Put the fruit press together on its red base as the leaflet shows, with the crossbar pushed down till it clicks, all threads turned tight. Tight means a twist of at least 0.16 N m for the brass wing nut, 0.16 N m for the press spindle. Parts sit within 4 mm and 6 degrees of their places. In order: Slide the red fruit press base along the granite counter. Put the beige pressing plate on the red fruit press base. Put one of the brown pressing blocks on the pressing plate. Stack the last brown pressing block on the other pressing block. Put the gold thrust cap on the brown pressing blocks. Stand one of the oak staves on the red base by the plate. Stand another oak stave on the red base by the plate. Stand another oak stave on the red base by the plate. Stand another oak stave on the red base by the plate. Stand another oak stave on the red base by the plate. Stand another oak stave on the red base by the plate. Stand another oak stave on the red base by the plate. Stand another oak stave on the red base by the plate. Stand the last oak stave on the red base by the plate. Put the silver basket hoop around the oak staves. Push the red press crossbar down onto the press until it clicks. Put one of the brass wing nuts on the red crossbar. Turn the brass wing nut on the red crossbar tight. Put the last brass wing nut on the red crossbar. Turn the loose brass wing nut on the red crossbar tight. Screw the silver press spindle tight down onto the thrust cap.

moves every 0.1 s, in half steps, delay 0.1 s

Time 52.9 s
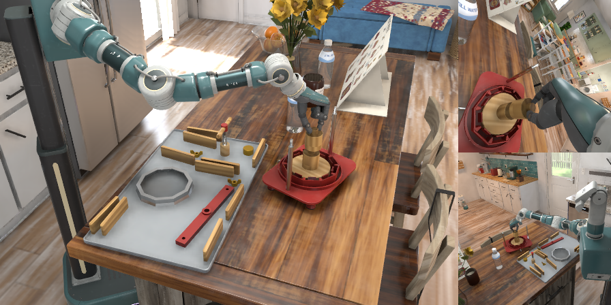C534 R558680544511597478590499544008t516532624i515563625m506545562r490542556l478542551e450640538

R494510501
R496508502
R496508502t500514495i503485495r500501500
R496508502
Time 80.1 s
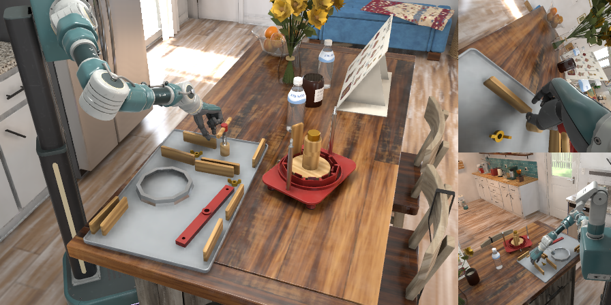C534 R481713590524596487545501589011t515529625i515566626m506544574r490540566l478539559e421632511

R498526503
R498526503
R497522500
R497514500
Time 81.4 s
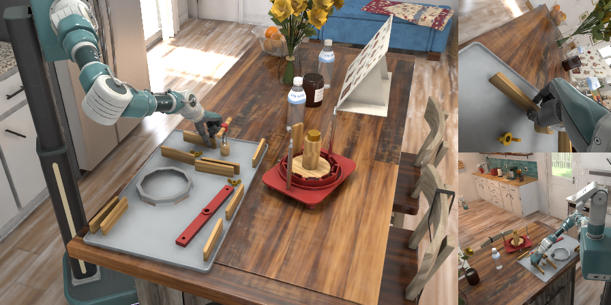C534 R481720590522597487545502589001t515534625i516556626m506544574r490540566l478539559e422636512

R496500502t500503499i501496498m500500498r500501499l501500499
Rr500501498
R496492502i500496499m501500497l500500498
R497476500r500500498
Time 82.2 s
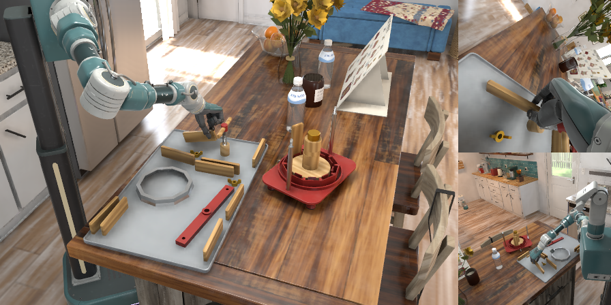C534 R481708590515598491545501589001t515534625i516556626m507544571r490540563l478539557e422628510

R501424498512500527500
R503428500513500525500
R502436501511500521500
R499448502508500519500
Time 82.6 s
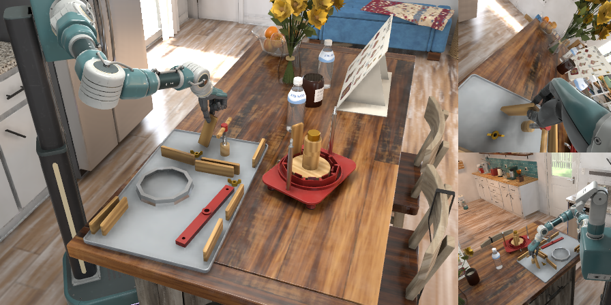C534 R481692590497600500544501590001t515534625i516556626m507544571r490540563l478539557e421622509

R499460502506500515500
R500470500506500509500
R497482500504500505500
R496492502
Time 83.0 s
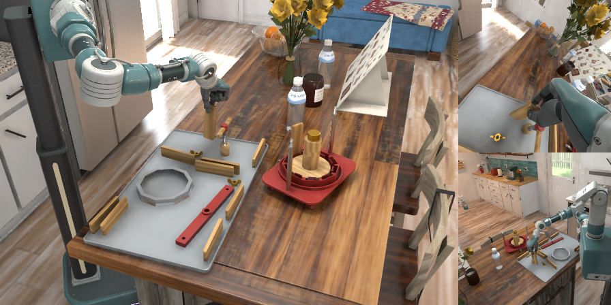C534 R481686590490599504544501590000t515534625i516555626m507544571r490540563l478539557e421621509

hold
hold
hold
hold
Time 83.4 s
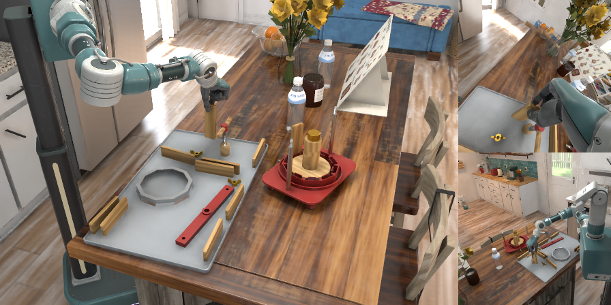C534 R481685590489599504544501590000t515534624i516555626m507544571r490540563l478539557e421621509

hold
R496500502
hold
hold
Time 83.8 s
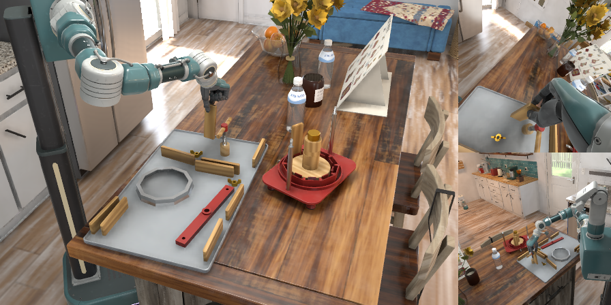C534 R481686590489599504544501590001t515534625i516556626m507544571r490540563l478539557e421621509

hold
Rt502508498i501493498m500500499r500500499l501501499
R496496502t502512496i502489496m500500497r500500497l501501498
Rt502513496
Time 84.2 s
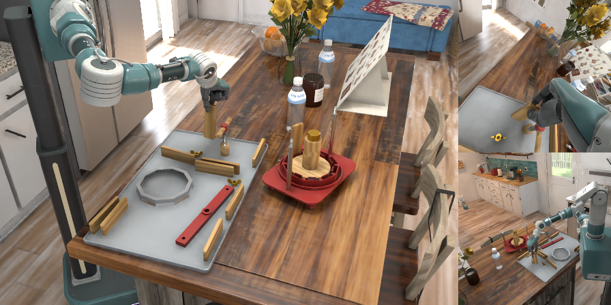C534 R481686590489599504544501590000t516535624i516555626m507544570r490540562l479540556e421621509

Ri502488496m500500497r500500497l500500498
Rm500500497r500500497l500500498
Rm500500497l500501498
R499494502
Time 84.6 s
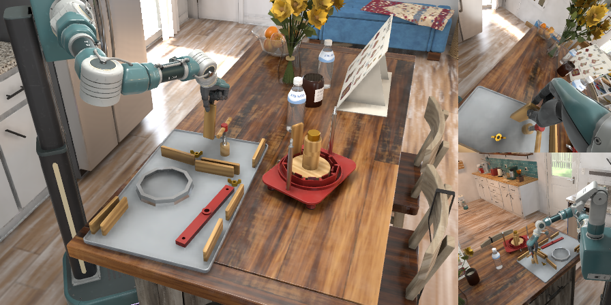C534 R481685590489599504544501590000t516535624i516555626m507544566r490540559l479540554e421621509

R496476502m500500497r500501498l500501498
R497454500500502500500
R501426498500504500500
R509404494500510500500m500501499r499501499l500501499
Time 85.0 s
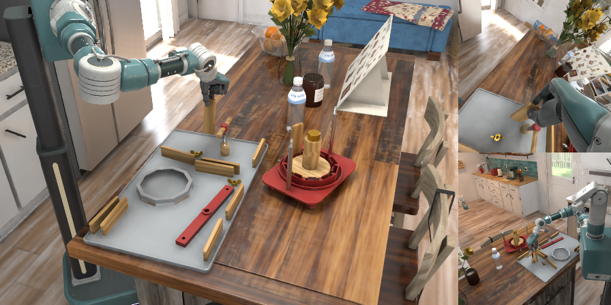C534 R482676590489599504546501589000t516535624i516555626m507544564r490541557l478541552e420618508

R526394482501522498500
R542396472500532497500
R559408459500544497500r500501499
R572422452500556497500
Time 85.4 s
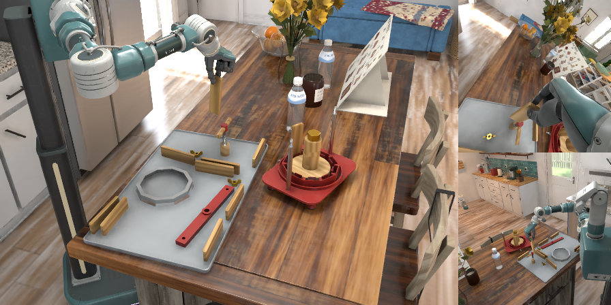C534 R491654584492599507565500576000t516535624i516555626m507545563r490542556l478542551e419615507

R580440448500562497500
R584458446500562497500
R585476444498564496500e528514513
R585488444498564496500e534514518
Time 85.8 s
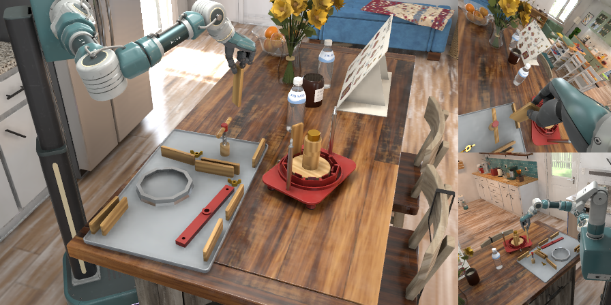C534 R510645571498600509593499538000t516535624i516555626m507545563r490543556l478542551e424618510

R584502446496564495500
R584516446495564496500
R584534446497564498500
R583552447497562498500
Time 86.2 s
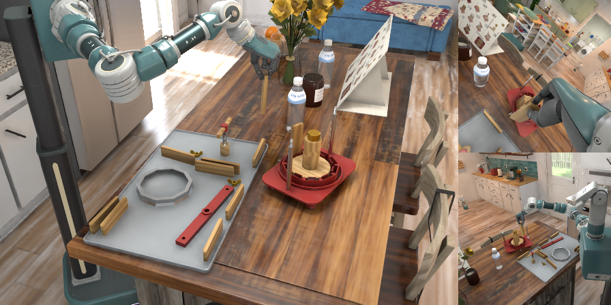C534 R529648559503600507599498490000t516535624i516555626m507545563r490543556l478542551e434623516

R568578456494552498500
R551598469494540498500
R527604485497522498500
R505598496498508499500
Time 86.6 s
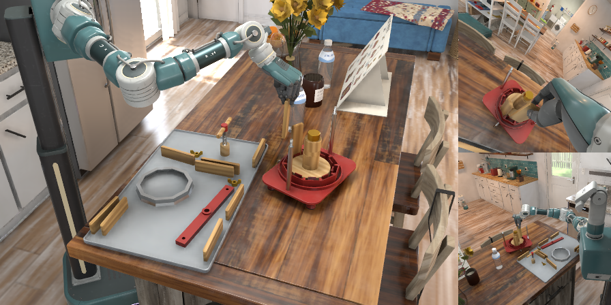C534 R541667551505600504592497461000t516535624i516555626m507545563r490543556l478542551e440631523

R496576502
R496550502
R498524503
hold
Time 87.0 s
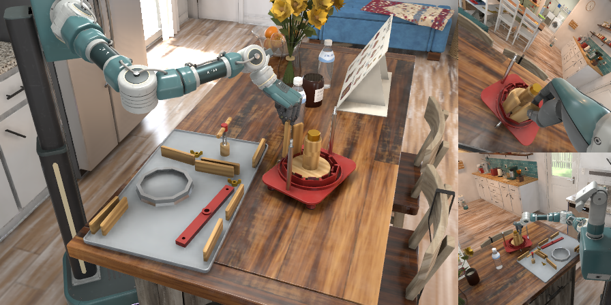C534 R541679551505600503592496460000t516535624i516555626m507545563r490543556l478542551e439634523

R496500502
hold
hold
hold
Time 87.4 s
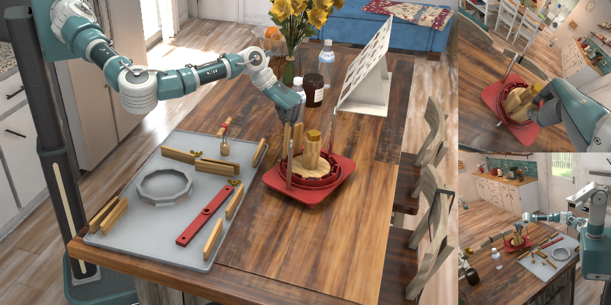C534 R541679551506600503592496461000t516535624i516555626m507545563r490543556l478542551e439634523

hold
R496496502
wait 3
R499498502498500499500
R499500502
R500502503496500499500
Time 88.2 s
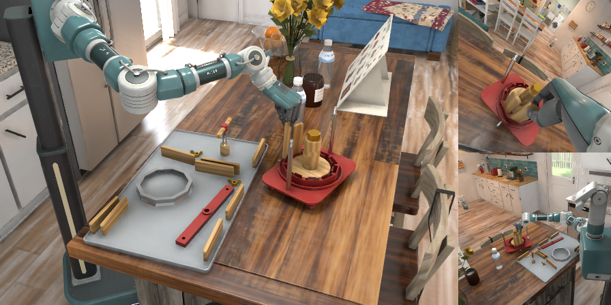C534 R541679551506600502592496461000t516535624i516555626m507545563r490543556l478542551e439634523

R502502501494500498500
R502502501
R499506502
R496508502
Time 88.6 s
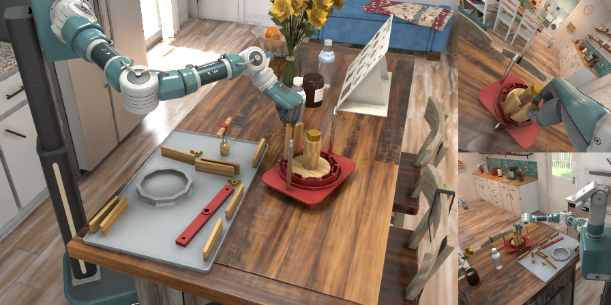C534 R542680551507600500592494461000t516535624i516555626m507545563r490543556l478542551e440635524

R496508502
R496508502
R496508502
R498508503
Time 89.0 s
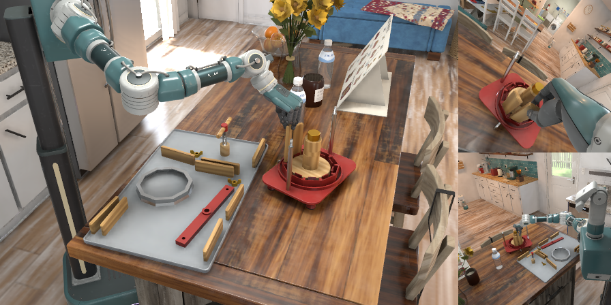C534 R542682551507600500592494461000t516535624i516555626m507545563r490543556l478542551e440636524

R499508502
R497510500
R496508502
R496508502
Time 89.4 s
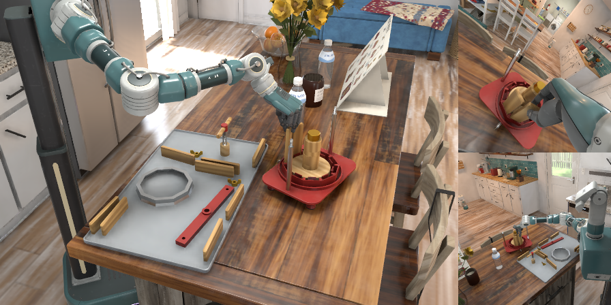C534 R542685551507600500592494461000t516535624i516555626m507545563r490543556l478542551e440637525

R496508502
R496508502
R497508500
R497506500
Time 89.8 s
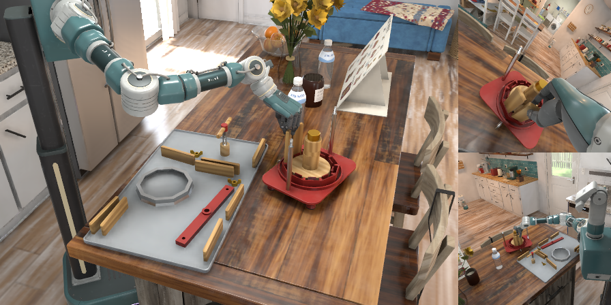C534 R542687551507600500592494461000t516535624i516555626m507545563r490543556l478542551e440637525

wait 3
Rt500506498i501494498
Rt500501500i500499500
R496496502t500499500i500501500
R496492502t500498500i500502500
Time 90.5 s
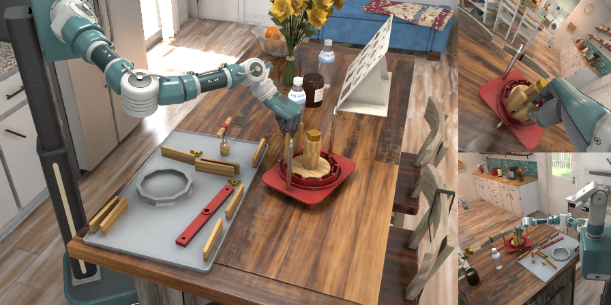C534 R542688551507600500592494461002t515534625i516556626m507545563r490543556l478542551e440638525

R497484500t500498500i500502500
R497472500t500497500i499503500e504486498
R496460502t500494500i499509499m500498503r500500503l501498502
R496452502t500496500i499507499m500498505r500499503l500499502
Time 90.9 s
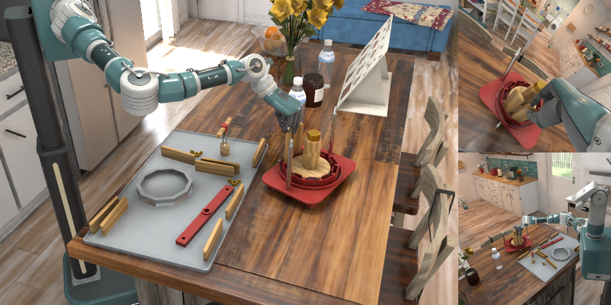C534 R542682551507600500592494461007t515530625i516560626m507545564r490543556l478542551e440635524

R498460503t500498500m499499508r500498507l500499504
R498472503r500499504l500499503
R496486502m500500504l501497504
Rm500500502r500500502l501498503
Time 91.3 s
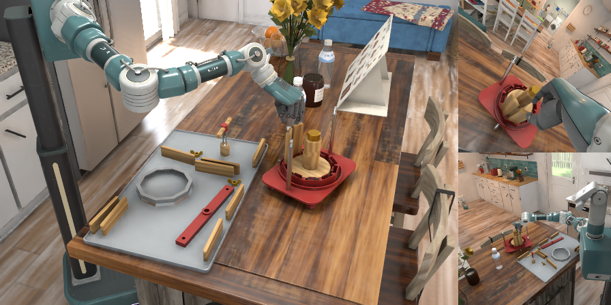C534 R542676551507600500592494461011t515528625i515565625m506543571r490541562l478540556e440633524

Rm500500502l501499504
Rm500500502r500500502l501500502
Rr500500502
R498496503m500501502r500500502l500500501e501518508
Re501538516
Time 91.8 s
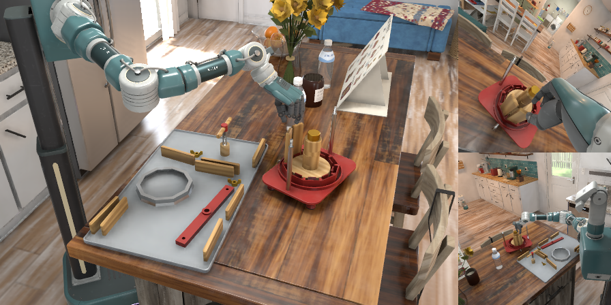C534 R542676551507600500592494461011t515528625i515565625m507543573r490541565l479539559e440635524

Re501544518
Re500544520
R497498500498500499500e501548526
R497498500e501552531
